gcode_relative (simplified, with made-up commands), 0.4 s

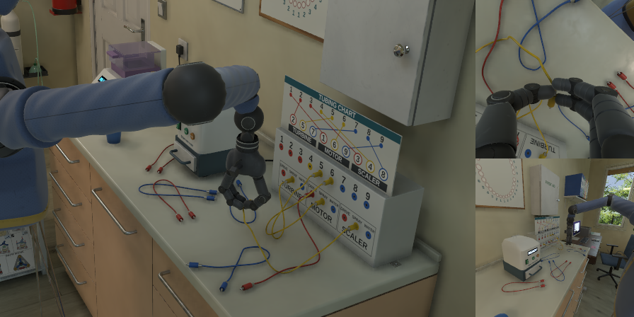R 671 -305 1011, 1 1 -100, -65 76 0, 0, tips 0 -11 158, 15 5 158, -15 11 160. Base. Camera 78 -1747 1909, 33 84 -44, 94 -34 5

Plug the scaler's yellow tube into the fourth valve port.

G91 G1 X63.5 Y26.9 Z49.7 A0.8 B-0.7 C-10.9 S0.0
